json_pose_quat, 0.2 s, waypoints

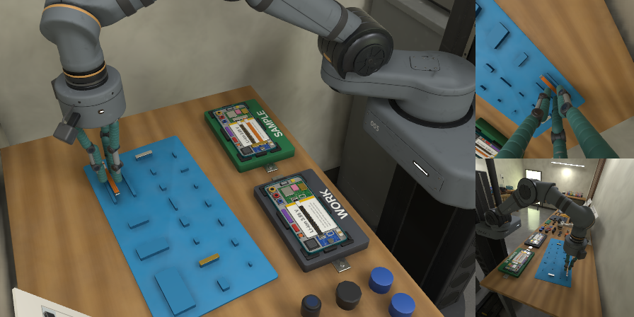R 647 -144 44, 0 1 -100, 100 8 0, 15. Base. Camera 698 519 648, -31 -67 -67, -91 42 0
{"arm": {"position": [0.647, -0.144, 0.044], "rotation": [0.002, -0.678, -0.735, -0.004], "gripper": 0.015}, "base": [0.000, 0.000, 0.000]}

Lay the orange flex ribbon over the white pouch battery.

{"arm": {"position": [0.623, -0.125, 0.056], "rotation": [0.001, -0.681, -0.732, 0.000], "gripper": 0.012}}
